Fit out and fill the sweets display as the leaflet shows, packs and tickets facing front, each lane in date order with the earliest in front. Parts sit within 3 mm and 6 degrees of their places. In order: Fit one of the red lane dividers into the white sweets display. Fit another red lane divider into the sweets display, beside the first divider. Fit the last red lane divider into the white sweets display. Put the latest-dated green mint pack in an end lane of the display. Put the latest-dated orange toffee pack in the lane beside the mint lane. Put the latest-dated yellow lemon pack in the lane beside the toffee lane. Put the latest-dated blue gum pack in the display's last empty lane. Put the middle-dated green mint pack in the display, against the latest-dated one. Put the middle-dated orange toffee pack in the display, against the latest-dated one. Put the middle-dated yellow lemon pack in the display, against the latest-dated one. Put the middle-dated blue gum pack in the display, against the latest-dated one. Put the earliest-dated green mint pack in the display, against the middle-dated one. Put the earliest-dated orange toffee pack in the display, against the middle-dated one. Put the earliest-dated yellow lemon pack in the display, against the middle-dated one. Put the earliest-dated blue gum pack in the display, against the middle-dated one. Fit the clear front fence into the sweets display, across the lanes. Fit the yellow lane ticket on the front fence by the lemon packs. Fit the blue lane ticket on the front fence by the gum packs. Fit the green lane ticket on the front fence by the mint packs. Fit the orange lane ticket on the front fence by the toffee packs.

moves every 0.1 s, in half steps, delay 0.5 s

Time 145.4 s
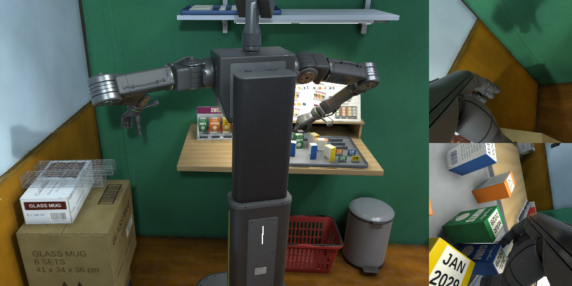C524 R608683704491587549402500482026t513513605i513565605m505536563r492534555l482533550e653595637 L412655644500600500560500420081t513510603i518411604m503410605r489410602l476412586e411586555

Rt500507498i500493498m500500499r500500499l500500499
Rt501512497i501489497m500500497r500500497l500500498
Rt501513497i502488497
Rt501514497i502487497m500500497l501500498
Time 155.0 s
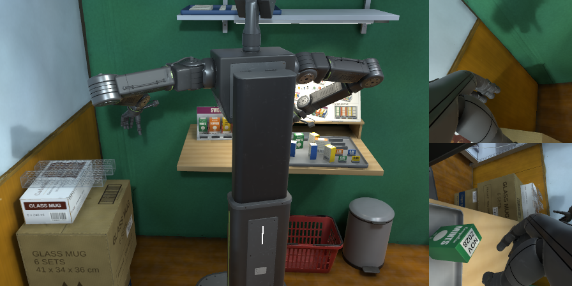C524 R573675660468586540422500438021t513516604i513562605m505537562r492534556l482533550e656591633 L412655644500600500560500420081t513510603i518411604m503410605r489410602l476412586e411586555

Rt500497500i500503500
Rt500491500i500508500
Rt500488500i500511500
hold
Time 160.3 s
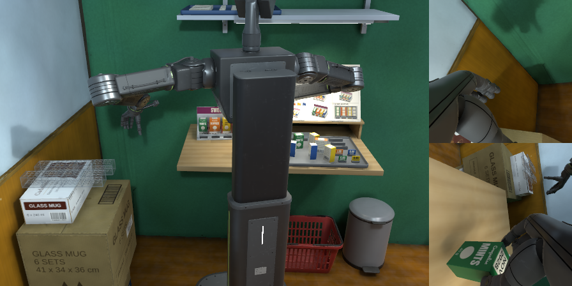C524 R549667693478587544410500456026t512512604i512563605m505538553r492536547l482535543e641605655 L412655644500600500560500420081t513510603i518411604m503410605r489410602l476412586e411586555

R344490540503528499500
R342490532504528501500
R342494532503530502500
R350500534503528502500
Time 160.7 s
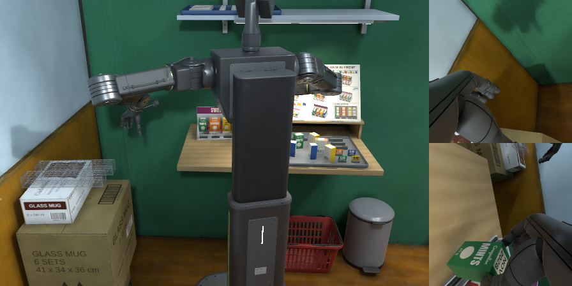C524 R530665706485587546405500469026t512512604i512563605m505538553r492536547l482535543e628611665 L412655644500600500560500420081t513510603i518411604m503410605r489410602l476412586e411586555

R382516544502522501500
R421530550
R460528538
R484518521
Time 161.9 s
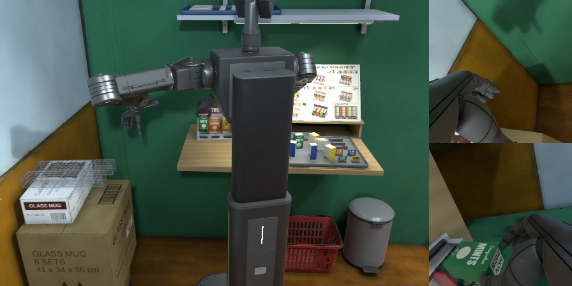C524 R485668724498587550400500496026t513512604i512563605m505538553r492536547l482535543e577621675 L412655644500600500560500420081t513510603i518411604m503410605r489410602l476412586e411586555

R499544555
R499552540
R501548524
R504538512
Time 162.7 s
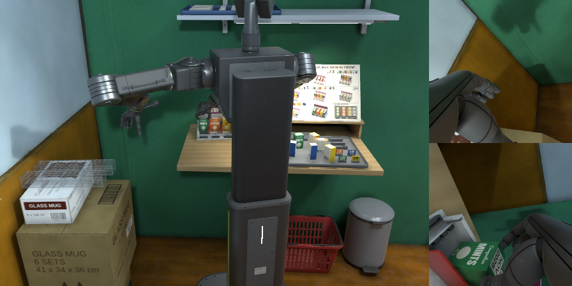C524 R484678737498587550400500496026t513512604i512563605m505538553r492536547l482535543e565620674 L412656644500600500560500420081t513510603i518411604m503410605r489410602l476412586e411586555

hold
Rt501507499i501493499
Rt501500500i500500501
R503506499t500499500i500501500
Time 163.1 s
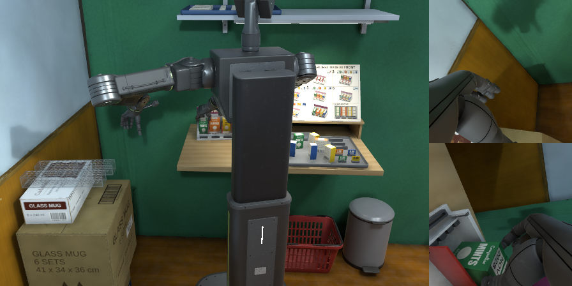C524 R484680738497586550400499496026t512512604i512564605m505538553r492536547l482535543e563620673 L412655643500600500560500420081t513510603i518411604m503410605r489410602l476412586e411586555

Rt500498500i500501500
Rt500498500i500501499
Rt500497500i500503500
Rt500496500i500504500
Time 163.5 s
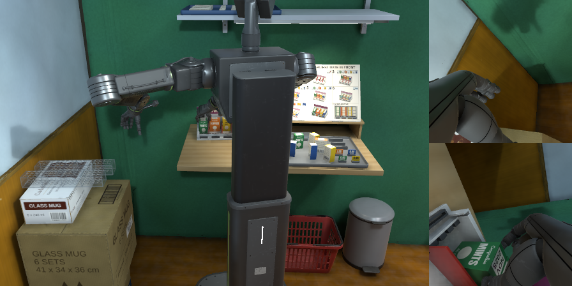C524 R484680738498586550400500496027t512512604i512564605m505538553r492536547l482535543e563620673 L412656644500600500560500420081t513510603i518411604m503410605r489410602l476412586e411586555

Rt500498500m500499502r500500501l500500501
Rt501500500i501502500m500499505r500500503l501498503
Rm500498506r500499503l500499503
Ri501501500m500499506r500498506l501498504
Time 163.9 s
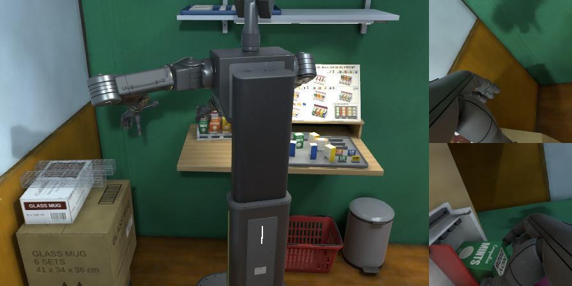C524 R484681738498586550400500496031t512509604i512566605m505538553r492536547l482535543e563620673 L412656644500600500560500420081t513510603i518411604m503410605r489410602l476412586e411586555

Rm500500505l500499503
R502492497r500500503l500499503
R505482496r500500502
R503466495
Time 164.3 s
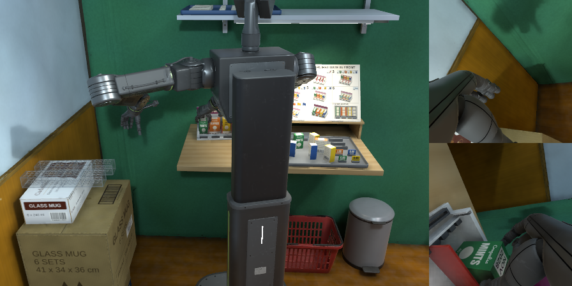C524 R484681738498586550400500496033t512507604i512570605m505537557r492536550l482534545e563620673 L412656644500600500560500420081t513510603i518411604m503410605r489410602l476412586e411586555

R504454491l501500501
R504444491e527478521
R504436491e529474522
R503444492
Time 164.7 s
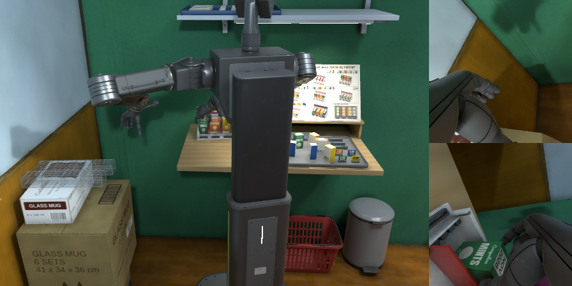C524 R484680738498586550400500496033t512508604i513570605m505537562r492535554l482533549e563620673 L412656644500600500560500420081t513510603i518411604m503410605r489410602l476412586e411586555

R503464495
hold
hold
hold
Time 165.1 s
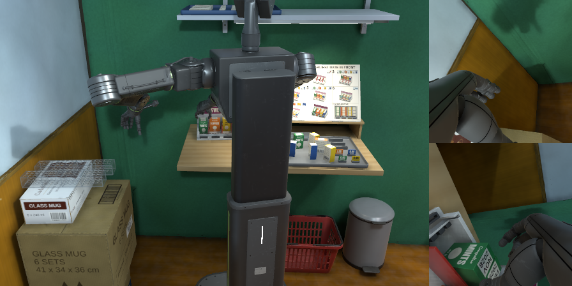C524 R484673737498586550400500496033t512508604i513570605m505537562r492534555l482533550e567619675 L412655644500600500560500420081t513510603i518411604m503410605r489410602l476412586e411586555

hold
hold
hold
R504496498
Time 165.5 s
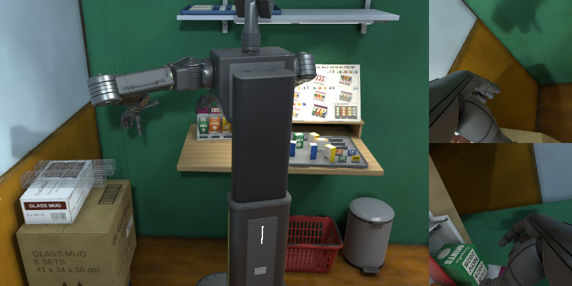C524 R484668737498586550400500496033t512508604i513570605m505537562r492534555l482533550e570616678 L412656644500600500560500420081t513510603i518411604m503410605r489410602l476412586e411586555

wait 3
B500501501
B499505508
B498512520
R498498496 B496521535
B494529548
B492535559
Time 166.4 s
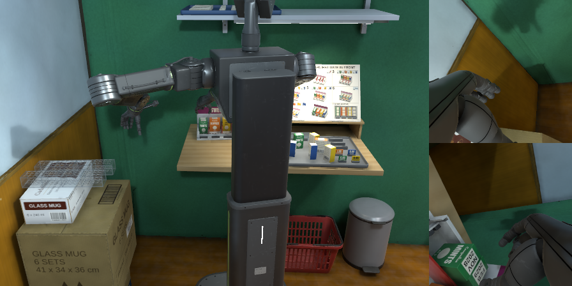C524 R485668737498586550400500496033t512508604i513570605m505537562r492534555l482533550e570616678 L412656644500600500560500420081t513510603i518411604m503410605r489410602l476412586e411586555

B490540567
B490543571
B490543572
B490542570
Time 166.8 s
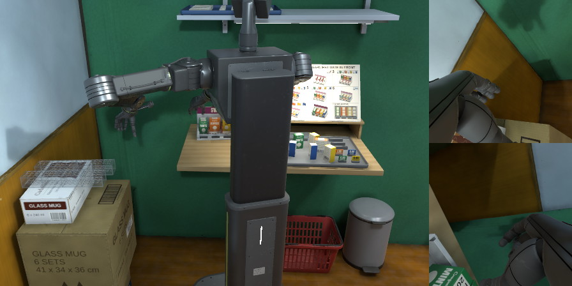C524 R468668730493587550401499488033t512508604i513570605m505537562r492534555l482533550e553616677 L403655632500600500566500425081t513510603i518411604m503410605r489410602l476412586e406586539

B491539565
B492534556
B494527545
B496519532
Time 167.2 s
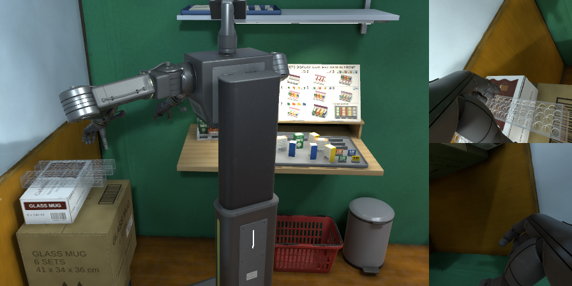C524 R422668704484586548405500468033t512508604i513570605m505537562r492534555l482533550e516616670 L378656595500600500580500440081t513510603i518411604m503410605r489410602l476412586e402586504

B498510518
hold
hold
hold
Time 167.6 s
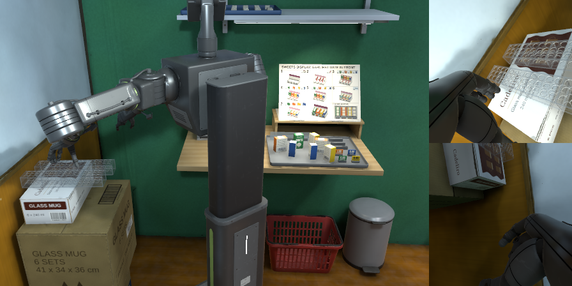C524 R386668673476586544413500451033t512508604i513570605m505537562r492534555l482533550e487616659 L364656558501600500590500456081t513510603i518411604m503410605r489410602l476412586e403586476

hold
hold
hold
hold
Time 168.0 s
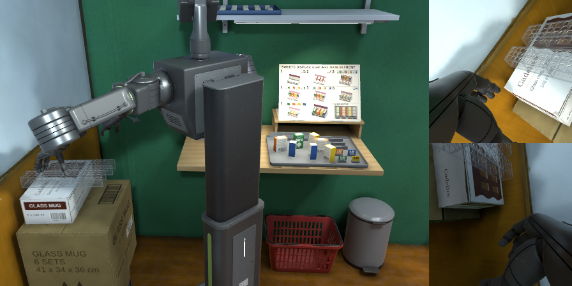C524 R379668665473586543415500447033t512508604i513570605m505537562r492534555l482533550e483616656 L362656548500600500592500460081t513510603i518411604m503410605r489410602l476412586e404586471

hold
R539498507497508501500t500498500i500502500
R575496509494518501500t500492500i500508500
R615496514492528502500t500490500i500510500
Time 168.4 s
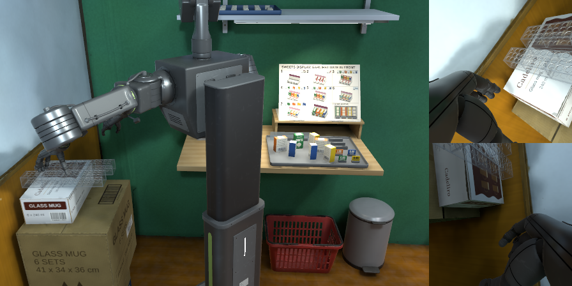C524 R379668665473586543415500447033t512508604i513570605m505537562r492534555l482533550e482616656 L362656549500600500592500460081t513510603i518411604m503410605r489410602l476412586e404586471

R642498518491534503500i500508500
R657500521489538505500
R663500522489540505500
R662498524489542505500
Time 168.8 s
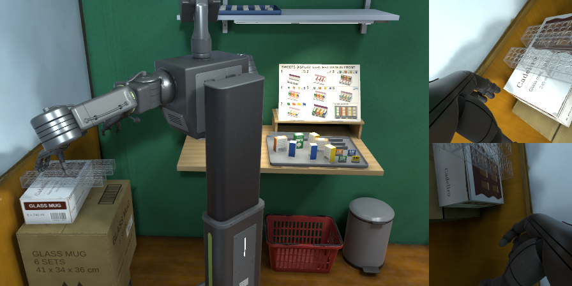C524 R381668666474587543414499449034t512507604i513571605m505537562r492534555l482533550e487617659 L362656549500600500592500460081t513510603i518411604m503410605r489410602l476412586e404586471

R662498524489542505500
R664498525489542505500
R665500523489540505500
R666500525491540506500 L503498499
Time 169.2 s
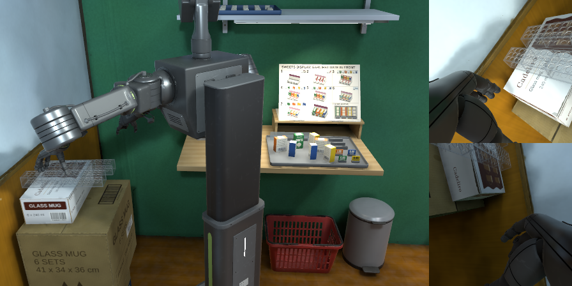C524 R404667669480588542406495466048t512498604i513581605m505537562r492534555l482533550e511623666 L362655549500600500592500460081t513510603i518411604m503410605r489410602l476412586e404586471

R665500523490540508500
R665500523492540509500
R663500522493540507500e638428477
R664500521493542507500
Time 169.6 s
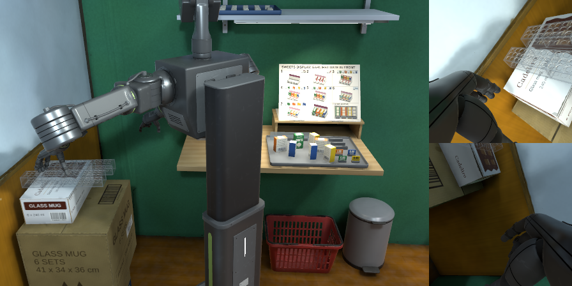C524 R430667672487590541401490489049t512498604i513581605m505537562r492534555l482533550e536625666 L362656549500600500592500460081t513510603i518411604m503410605r489410602l476412586e404586471

R663500520494542508500
R664500518493542510500
R665500516495542511500
R664500513495542511500
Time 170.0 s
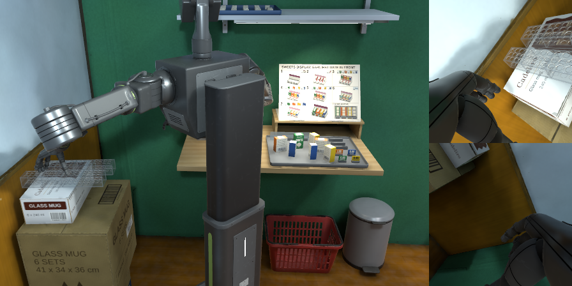C524 R454668676491592538401486509049t512498604i513581605m505537562r492534555l482533550e555621663 L362655549500600500592500460081t513510603i518411604m503410605r489410602l476412586e404586471

R663500512496544509500
R659500510497552508500
R660500508498562503500
R660500508498578499500
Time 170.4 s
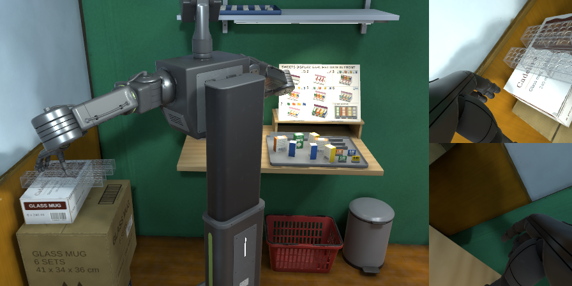C524 R484668679495593537409481536049t512498604i513581605m505537562r492534555l482533550e578599658 L362655549500600500592500460081t513510603i518411604m503410605r489410602l476412586e404586471

R659500507500592493500
R657500506499602487500
R657500506496606485500
R654500504494606484500
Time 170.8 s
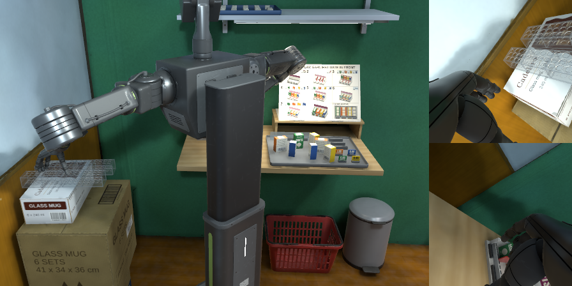C524 R510668681499594535422477559049t512498604i513581605m505537562r492534555l482533550e581577658 L362655549500600500592500460081t513510603i518411604m503410605r489410602l476412586e404586471

R652500503491606484500
R651500500490606486500
R651500500489608488500
R650500499488608489500
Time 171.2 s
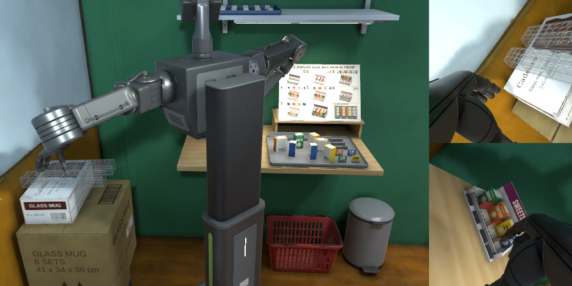C524 R536668682518594529460480589049t512498604i513581605m505537562r492534555l482533550e581570657 L362655549500600500592500460081t513510603i518411604m503410605r489410602l476412586e404586471

R649498501487608491500
R648498498486608496500
R648498498487608498500
R648500498486608500500
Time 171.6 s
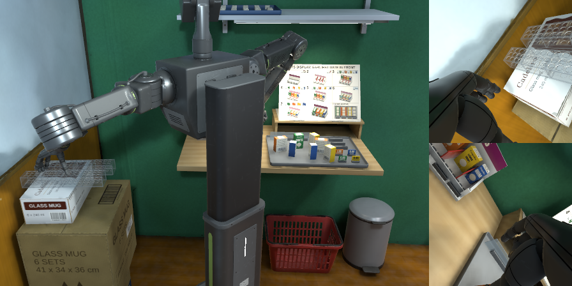C524 R558668682535593511508486599049t512498604i513581605m505537562r492534555l482533550e581567657 L362655549500600500592500460081t513510603i518411604m503410605r489410602l476412586e404586471

R650498499487606501500
R651500497488606504500
R648500498489606505500
R629506497490600508500
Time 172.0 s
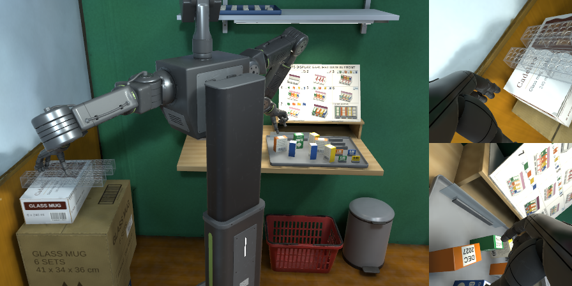C524 R585669681535591478568491573049t512498604i513581605m505537562r492534555l482533550e581562655 L362655549500600500592500460081t513510603i518411604m503410605r489410602l476412586e404586471

R605516498493588507500
R576538498496560507500
R553558497499532504500
R531552497
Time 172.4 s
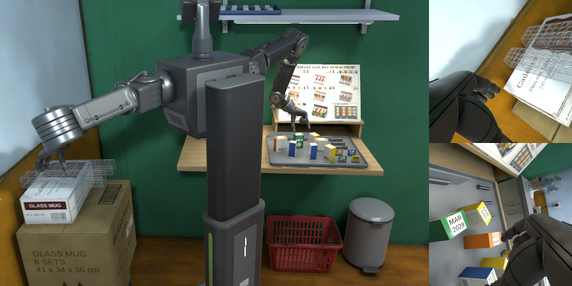C524 R609669679514588455597496522049t512498604i513581605m505537562r492534555l482533550e582567655 L362655549500600500592500460081t513510603i518411604m503410605r489410602l476412586e404586471

hold
hold
hold
hold
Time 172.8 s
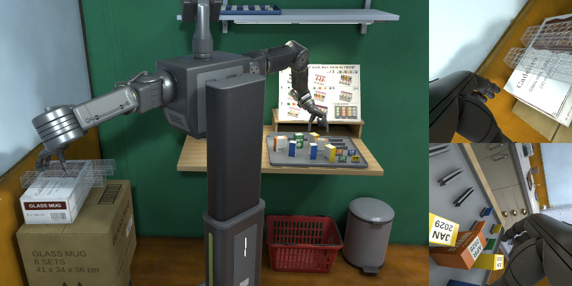C524 R626672679488586451597500477049t512498604i513581605m505537562r492534555l482533550e583584656 L362655549500600500592500460081t513510603i518411604m503410605r489410602l476412586e404586471

hold
hold
hold
R497500498
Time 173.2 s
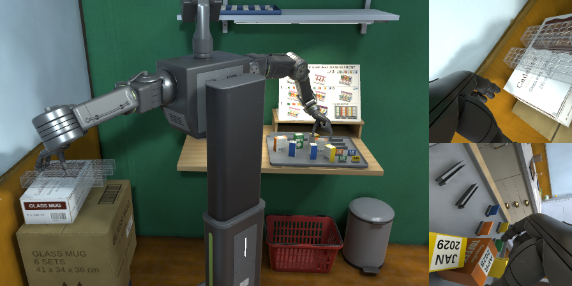C524 R628678679486586452597501474049t512498604i513581605m505537562r492534555l482533550e583589656 L362655549500600500592500460081t513510603i518411604m503410605r489410602l476412586e404586471

hold
hold
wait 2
R498518499
R498534499
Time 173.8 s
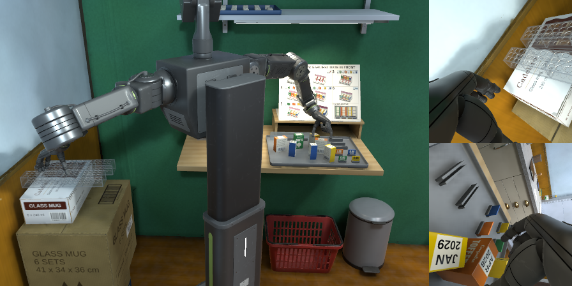C524 R628678678487587452597500474049t512498604i513581605m505537562r492534555l482533550e583589656 L362655549500600500592500460081t513510603i518411604m503410605r489410602l476412586e404586471

R498534499
hold
hold
hold
hold
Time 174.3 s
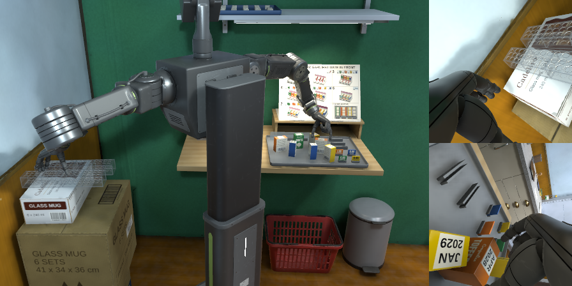C524 R628680678487587452597501474049t512498604i513581605m505537562r492534555l482533550e582591656 L362655549500600500592500460081t513510603i518411604m503410605r489410602l476412586e404586471

Rt500504500i500496500
Rt500506500i500494500
R500500500i500494500
Rt500505500i500494500
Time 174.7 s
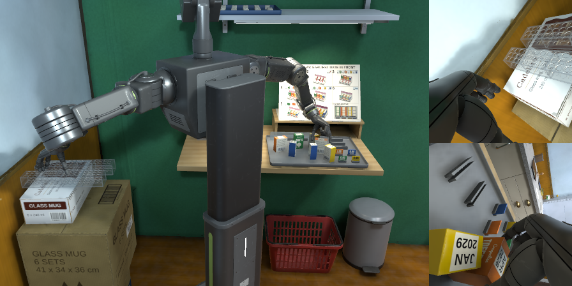C524 R628683679487587452597500474049t512498604i513581605m505537562r492534555l482533550e582594656 L362655549500600500592500460081t513510603i518411604m503410605r489410602l476412586e404586471

Rt500505500i500495500
Rt500503500
Rt500507500i500492500m500500499r500500499l500500499
Rt501512500i501487500m500500497r500500497l500500498
Rt501513500i501485500
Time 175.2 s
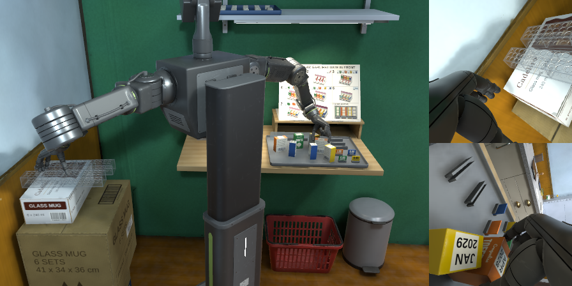C524 R628683679487587452597500474040t512503604i513574605m505537562r492534555l482533550e582595656 L362655549500600500592500460081t513510603i518411604m503410605r489410602l476412586e404586471

Rt501515499i501485499m500500497l501500498
Rm500500497r500500498l501500498
Rr500500498
Rm500500497r500500498l500500498
hold
Rm500500498r500500498l500500498
Rm500500498r500500498
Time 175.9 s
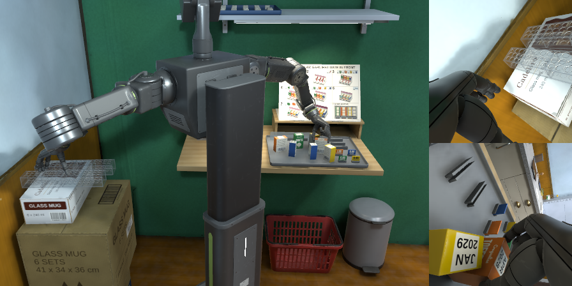C524 R628683679487587452597500474036t512506604i512572605m505537558r492534552l483533547e582595656 L362655549500600500592500460081t513510603i518411604m503410605r489410602l476412586e404586471

R499496497
R499480497
R501458498m500501499r500501499l500501499
R500426500
R500400500
R498372499498500499500
R496356499t500514499r499501499l500501499
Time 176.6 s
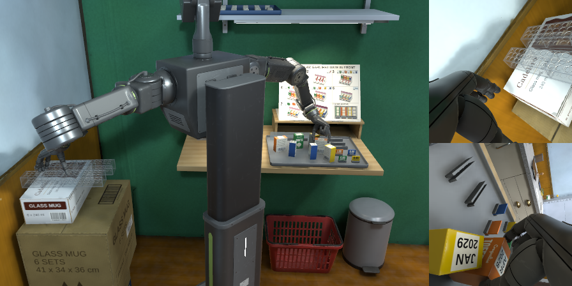C524 R628683679487587452597501474036t513506604i512572605m505537554r492534549l482533544e582594656 L362655549500600500592500460081t513510603i518411604m503410605r489410602l476412586e404586471

R484354506500492500500
R465370520502480504500
R432408541504456508500
R401448562508432513500
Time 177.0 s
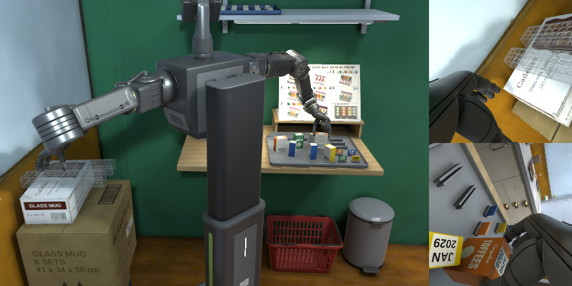C524 R628671679487587452597500475036t513506604i512572605m505538553r492535548l482534543e583579656 L362655549500600500592500460081t513510603i518411604m503410605r489410602l476412586e404586471

R378476575509416516500
R367492584509408518500
R361496585507406519500
R360498587506404521500
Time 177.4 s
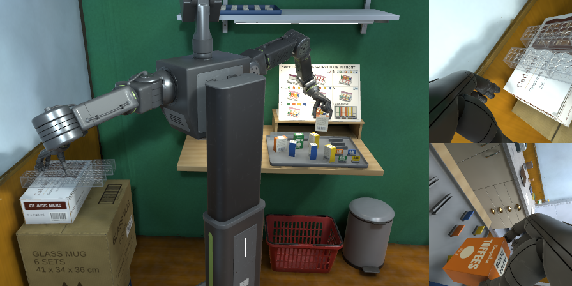C524 R625649681490587452598500481036t512506604i512571605m505538553r491536547l482535542e582559653 L362655549500600500592500460081t513510603i518411604m503410605r489410602l476412586e404586471

R360498587503404521500
R360500587500404522500
R360500587498404521500e499524516
R363500586496404521500e498534521
